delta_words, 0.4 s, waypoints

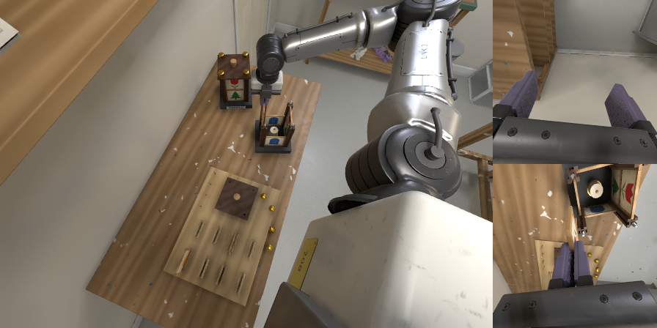R 62 548 460, 0 100 0, 100 0 -4, 4. L -346 575 -460, 0 100 0, -46 0 -89, 94. Base. Head -62 68. Camera 862, 0 93 37, 100 0 0

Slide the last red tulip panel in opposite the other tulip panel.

R right 12 down 9 away 29 ccw 1 close 4 L right 0 B500500500
